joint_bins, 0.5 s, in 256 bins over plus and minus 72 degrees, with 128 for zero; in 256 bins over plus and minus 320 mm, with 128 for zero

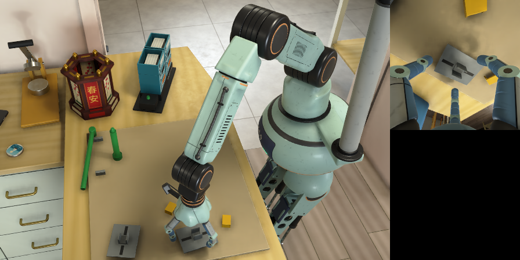R joints -39 42 97 -5 39 -147, 406 334 50, -1 -1 -100, -99 -16 1, 95, tips 0 -56 146, 48 27 146, -48 28 147. Torso joints 316. Base. Camera 524 940 1046, -14 -70 -70, -98 19 1

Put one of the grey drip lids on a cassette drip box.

128 133 128 127 123 128 172 128 128 128 128 128 128 128 128 128 128 128 128 128
